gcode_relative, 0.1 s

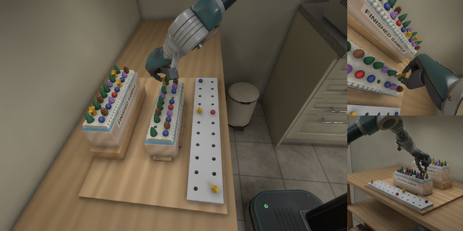R 616 -347 152, -9 -33 -94, 96 -29 1, 0, tips 15 36 124, 16 57 125, 7 45 63, -10 43 56, -22 42 50. Camera 549 146 518, 7 -66 -75, -100 1 -10

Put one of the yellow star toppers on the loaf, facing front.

G91 G1 X0.3 Y0.0 Z-0.5 A0.3 B-0.4 C0.0 S0.3
